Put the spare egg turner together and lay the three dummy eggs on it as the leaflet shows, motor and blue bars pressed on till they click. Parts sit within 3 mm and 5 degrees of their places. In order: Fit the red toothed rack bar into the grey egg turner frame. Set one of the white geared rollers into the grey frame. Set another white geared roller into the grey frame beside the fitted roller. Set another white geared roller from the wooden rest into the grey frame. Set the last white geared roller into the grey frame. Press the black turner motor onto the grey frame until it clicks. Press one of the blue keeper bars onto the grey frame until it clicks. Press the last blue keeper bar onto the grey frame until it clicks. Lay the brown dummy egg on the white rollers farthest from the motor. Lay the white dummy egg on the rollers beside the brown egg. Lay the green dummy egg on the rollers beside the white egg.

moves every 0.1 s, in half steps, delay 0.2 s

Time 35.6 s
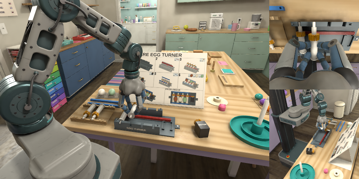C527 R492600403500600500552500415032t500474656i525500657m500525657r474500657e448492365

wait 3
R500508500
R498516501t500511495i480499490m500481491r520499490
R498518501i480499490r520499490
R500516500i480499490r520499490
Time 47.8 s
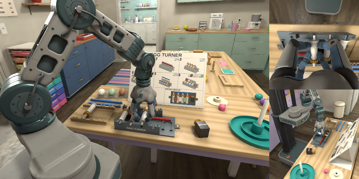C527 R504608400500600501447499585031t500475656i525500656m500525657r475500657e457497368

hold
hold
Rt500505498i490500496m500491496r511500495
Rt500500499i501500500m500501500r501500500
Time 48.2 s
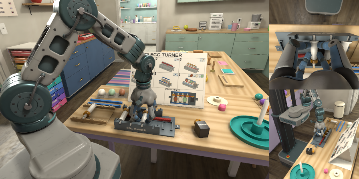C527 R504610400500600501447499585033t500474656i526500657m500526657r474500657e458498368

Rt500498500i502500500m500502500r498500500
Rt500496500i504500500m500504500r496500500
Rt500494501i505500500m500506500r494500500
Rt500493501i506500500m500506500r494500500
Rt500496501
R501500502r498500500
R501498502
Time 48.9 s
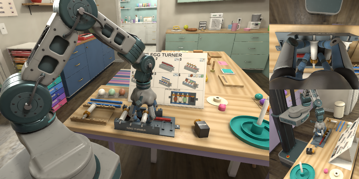C527 R504610400500600501447499585046t500467657i532500657m500532657r467500657e458498368

R500492500
R497476499
R497454499
R480442504504500494500
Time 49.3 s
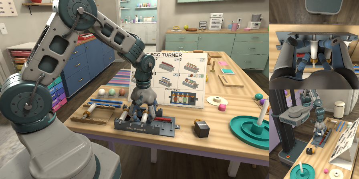C527 R504609400500600501447499585048t500466657i534500657m500534657r466500657e458498368

R448442512511500484500
R421450515520500476500i500500501m500500501
R413460516528500470500
R409472516535500469500
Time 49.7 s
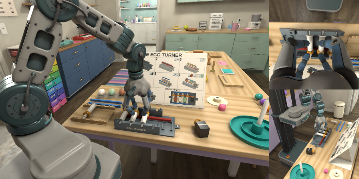C527 R497597402508599507447499585048t500466657i534500657m500534657r466500657e448492363

R399482518539498474500
R388490523535496485500
R381498527526496499500
R378506530510494513500e472502471
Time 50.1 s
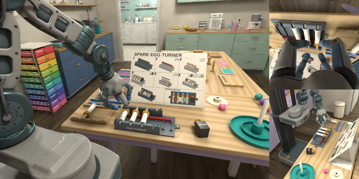C527 R476591406527591532445488583049t500466657i534500658m500534658r466500657e426485345

R377516533493494523500
R380524531483496527500
R387530532484496523500
R406528524489496516500
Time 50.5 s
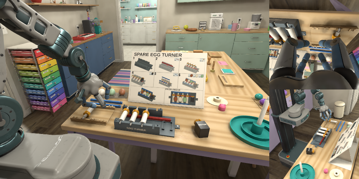C527 R450593413517592536444479580049t500466657i534500658m500534658r466500657e419485339

R435520516494498511500
R465512509
hold
R498500501
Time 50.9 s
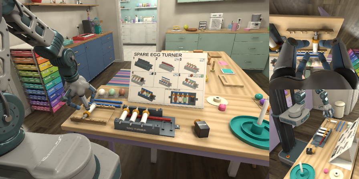C527 R432599417507595529445479581049t500466657i534500658m500534658r466500657e417487346

hold
hold
hold
hold
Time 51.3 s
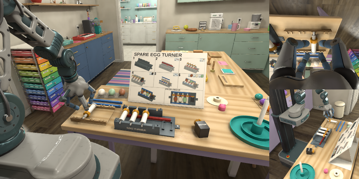C527 R431599417506595529445479581049t500466657i534500658m500534658r466500657e417487347

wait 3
R502500510494500501500
R505500522488500503500
R509504540478500505500
R512510552470500507500
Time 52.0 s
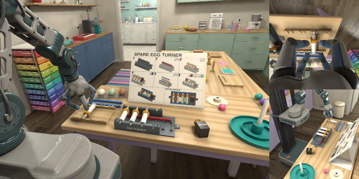C527 R432599419506596527445481581049t500466657i534500658m500534658r466500657e417487348

R513524555466502508500
R512538547468502507500
R508544527480500504500
R501544508
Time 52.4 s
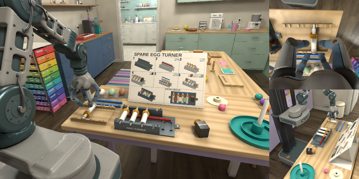C527 R434603428501600505447496584048t500466657i534500658m500534658r466500657e421492366

R499534498
R499526498e500512504
R500518500e499512503
R500508500
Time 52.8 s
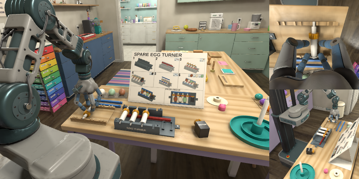C527 R434611430500600499446501584048t500466657i534500658m500534658r466500657e424498377

R500502500
hold
hold
hold
Rt500512500i487500500m500487500r511500500
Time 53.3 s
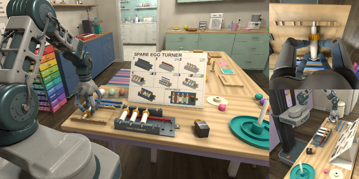C527 R434613430500600500446500584048t500466657i534500658m500534658r466500657e424500377

hold
Rt500512500i487500499m500487499r512500500
Rt500503498i495500497m500495497r504500498
Rt500508495i486500493m500487493r511500494
Rt500513492i479500488m500479488r519500489
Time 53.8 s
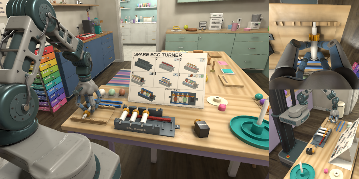C527 R434612430500600500446500584034t500474659i527500659m500527659r473500659e424500377

R500498500t500514493i478500489m500478489r521500490
R500492500
R500478500m500480490r519500491
R502460499
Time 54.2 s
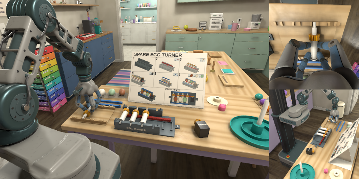C527 R434612430500600500446500584031t500475657i525500657m500525657r474500657e424499377

R514440496502508499500
R534424487504518498500
R559422474514534498500
R576436464528552494500
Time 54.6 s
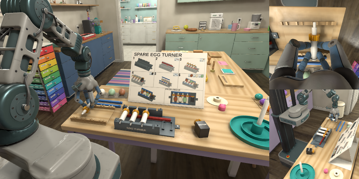C527 R435605430500600500448500586031t500475657i525500657m500525657r474500657e423496373

R582454462539566494500
R576470464541576495500
R570480469539582500500
R562486473539582505500
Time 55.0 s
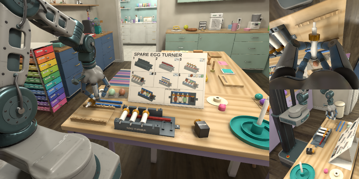C527 R450591424506598518481483597031t500475657i525500657m500525657r474500657e424487356

R559490474539582509500
R555494476539582513500
R551496477538582516500
R551498477538582521500e501502482
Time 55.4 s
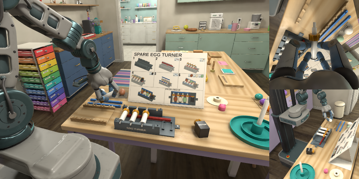C527 R464587418521590538538456581031t500475657i525500657m500525657r474500657e422484344

R551498477535582526500
R553496477531582530500
R556498479523582533500
R559500480517582538500
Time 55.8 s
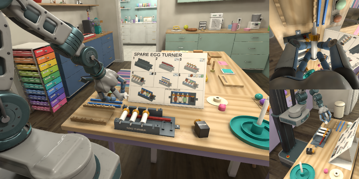C527 R476587414534583545581450530031t500475657i525500657m500525657r474500657e422484341

R562500477511582541500
R568502476505582541500
R574508474499578542500i480499490r520499490
R581516471491572543500
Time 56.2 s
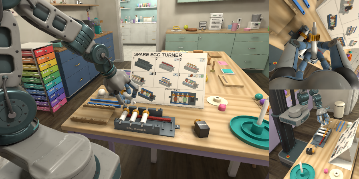C527 R488586409536587535592474470031t500475657i525500657m500525657r474500657e426484346

R584522472481562546500
R581526475475548546500i479499490r519499491
R571532477478532538500
R556540479486522524500i479499490r519499491e589536539
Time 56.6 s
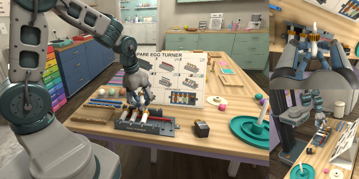C527 R504590402519597513567497426031t500475657i525500657m500525657r474500657e442487359

R535540485494514511500i479499490r519499491e557532521
R512530493i479499490r519499491
R502516499i479499490r519499491
R498506501i479499490r519499491
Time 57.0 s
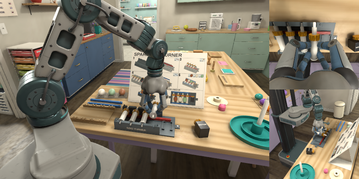C527 R516598398500600499553500415031t500475657i525500657m500525657r474500657e462494368

Ri479499490r519499491
Ri479499490r519499491
Ri479498490r519498491
Ri479498490r519498491
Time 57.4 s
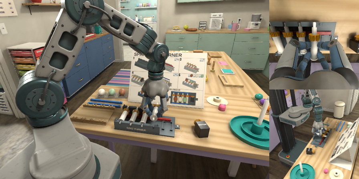C527 R516600397500600500552500415031t500475657i525500657m500525657r474500657e463495369

Ri479498490r519498491
Ri479498490r519498491
Ri479498490r519498491
Ri479498490r519498491
Ri479498490r519498491
Ri479498490r519498491
Ri479498490r519498491
R502506499i479498490r519498491
R503514501i479498490r519498491
R503520501500498500500i479498490r519498491
R500518500i479498490r519498491
R498514496i479498490r520498491
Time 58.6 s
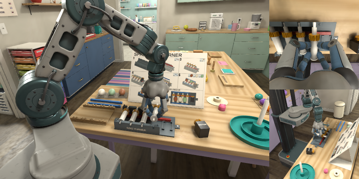C527 R516601398500600500552500415031t500475657i525500657m500525657r474500657e464495369

R498512496i479498490r520498491
R498514496i479498490r519498491
R499516498i479498490r520498491
R500518500i479498490r520498491
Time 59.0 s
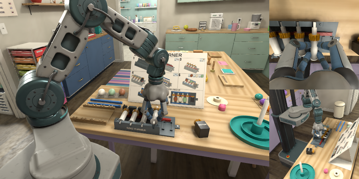C527 R516605397500600500553500415031t500475657i525500657m500525657r474500657e465496370

R500518500i479498490r520498491
R500516500i479498490r520498491
R500510500i479498490r520498491
R500506500i479498490r520498491
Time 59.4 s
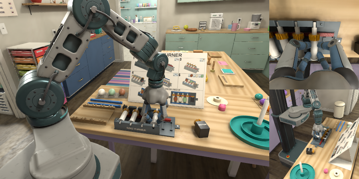C527 R516608397500600500553500415031t500475657i525500657m500525657r474500657e467498371

R500502500i479498489r520498490
Ri479497490r520498491
Ri479497490r520497491
Ri479497490r520497491
Rt500509496i484498493m500485493r515498493
Rt500503499i495499498m500495498r505499498
Rt500499500i501500500m500501500r499500500
Rt500497500i503500500m500503500r497500500
Rt500495500i505500500m500505500r495500500
Rt500493500i507500500m500508500r493500500
